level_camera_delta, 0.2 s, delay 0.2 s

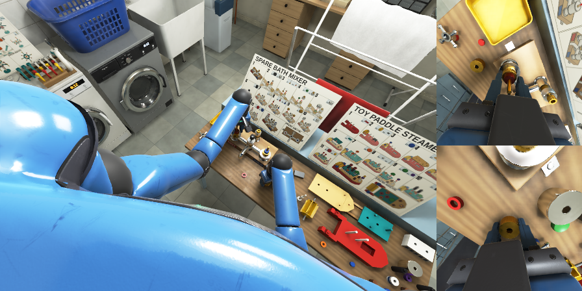R 234 849 258, 0 100 -1, 95 0 31, 40. L 92 758 494, 0 100 0, 98 0 18, 32. Base. Camera 868, 0 88 47, 100 0 0

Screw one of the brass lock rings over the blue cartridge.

R509436518500489500489 L497452498500500500500 B500500500
